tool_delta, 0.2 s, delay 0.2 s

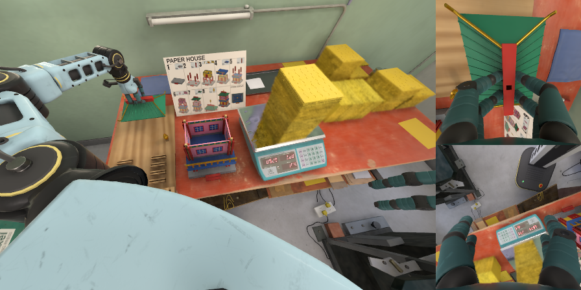R 361 272 39, 0 100 0, -98 0 22, 112, tips 19 -66 131, 19 66 131, -19 66 131, -19 -66 131. L -382 503 548, -3 98 17, -16 -18 97, 12, tips 18 14 130, 19 -14 130, -19 -14 130, -19 14 130. Base. Head 25 60. Camera 1468, 0 87 50, 100 0 0

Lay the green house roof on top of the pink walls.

R500500500500500500500t500500500i500500500m500500500r500500500 L414463426501500500488t500482492i500527485m500526486r500474486 B500500500
